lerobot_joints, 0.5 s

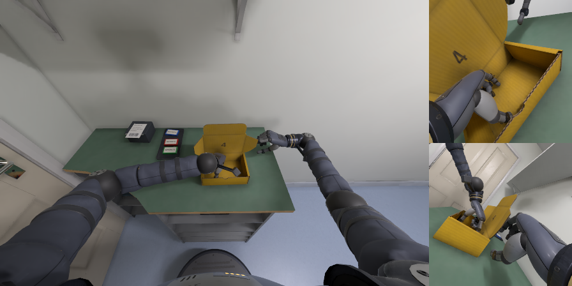R joints 37 31 -18 51 122 -92 -95, 563 -219 948, 6 76 -64, 5 64 77, 30, tips 15 15 124, 15 78 125, 7 43 74, -10 40 66, -21 39 60. L joints 55 19 -84 99 25 -70 62, 500 -43 866, 1 -1 -100, -92 39 -1, 48, tips 15 -3 124, 15 -90 125, 6 -43 73, -9 -41 65, -21 -39 58. Torso joints 751. Base. Head -2 47. Camera 127 -3 1462, 68 -3 -73, -4 -100 0
{"right_j1.pos": 37.3, "right_j2.pos": 30.8, "right_j3.pos": -18.2, "right_j4.pos": 50.9, "right_j5.pos": 122.2, "right_j6.pos": -91.9, "right_j7.pos": -95.1, "right_grip.pos": 32, "right_thumb_x.pos": 15.2, "right_thumb_y.pos": 15.2, "right_thumb_z.pos": 124.2, "right_index_x.pos": 15.3, "right_index_y.pos": 78.1, "right_index_z.pos": 125.4, "right_middle_x.pos": 6.5, "right_middle_y.pos": 43.3, "right_middle_z.pos": 73.8, "right_ring_x.pos": -9.7, "right_ring_y.pos": 40.5, "right_ring_z.pos": 66.2, "right_little_x.pos": -21.4, "right_little_y.pos": 39.3, "right_little_z.pos": 59.9, "left_j1.pos": 55.5, "left_j2.pos": 18.9, "left_j3.pos": -83.8, "left_j4.pos": 99.4, "left_j5.pos": 24.8, "left_j6.pos": -69.9, "left_j7.pos": 62.1, "left_grip.pos": 50, "left_thumb_x.pos": 14.7, "left_thumb_y.pos": -3.2, "left_thumb_z.pos": 123.8, "left_index_x.pos": 14.7, "left_index_y.pos": -89.5, "left_index_z.pos": 125.2, "left_middle_x.pos": 6.1, "left_middle_y.pos": -43.5, "left_middle_z.pos": 73.1, "left_ring_x.pos": -9.5, "left_ring_y.pos": -40.5, "left_ring_z.pos": 64.7, "left_little_x.pos": -21.1, "left_little_y.pos": -39.2, "left_little_z.pos": 58.1, "t1.pos": 750.6, "forward.pos": 0.0, "left.pos": 0.0, "turn_left.pos": 0.0, "pan.pos": -2.3, "tilt.pos": 47.1}

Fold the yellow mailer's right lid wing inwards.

{"right_j1.pos": 28.6, "right_j2.pos": 32.2, "right_j3.pos": -17.4, "right_j4.pos": 65.4, "right_j5.pos": 123.3, "right_j6.pos": -87.2, "right_j7.pos": -90.9, "right_grip.pos": 32, "right_thumb_x.pos": 15.2, "right_thumb_y.pos": 15.0, "right_thumb_z.pos": 124.2, "right_index_x.pos": 15.4, "right_index_y.pos": 78.2, "right_index_z.pos": 125.4, "right_middle_x.pos": 6.5, "right_middle_y.pos": 43.3, "right_middle_z.pos": 73.9, "right_ring_x.pos": -9.8, "right_ring_y.pos": 40.7, "right_ring_z.pos": 66.0, "right_little_x.pos": -21.7, "right_little_y.pos": 39.5, "right_little_z.pos": 59.4, "left_j1.pos": 54.7, "left_j2.pos": 18.7, "left_j3.pos": -84.5, "left_j4.pos": 98.1, "left_j5.pos": 24.3, "left_j6.pos": -69.0, "left_j7.pos": 62.0, "left_grip.pos": 49, "left_thumb_x.pos": 15.2, "left_thumb_y.pos": -4.3, "left_thumb_z.pos": 124.1, "left_index_x.pos": 15.3, "left_index_y.pos": -88.3, "left_index_z.pos": 125.1, "left_middle_x.pos": 6.2, "left_middle_y.pos": -43.5, "left_middle_z.pos": 72.4, "left_ring_x.pos": -9.5, "left_ring_y.pos": -40.6, "left_ring_z.pos": 64.9, "left_little_x.pos": -20.9, "left_little_y.pos": -39.2, "left_little_z.pos": 58.1, "t1.pos": 750.9, "forward.pos": 0.0, "left.pos": 0.0, "turn_left.pos": 0.0, "pan.pos": -2.4, "tilt.pos": 47.1}
